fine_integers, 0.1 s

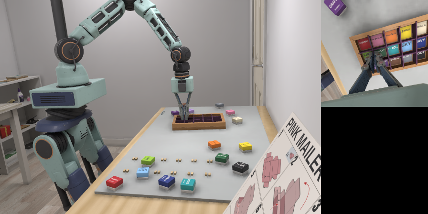R 487 123 45, 0 0 -100, 99 12 0, 2. Base. Camera 706 -1052 401, -26 93 -24, 97 25 -8
48658,12262,4526,-20834,-23505,-48,197,0,0,0

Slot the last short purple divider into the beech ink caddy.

48639,12245,4354,-20823,-23493,-38,1718,3,-7,-1
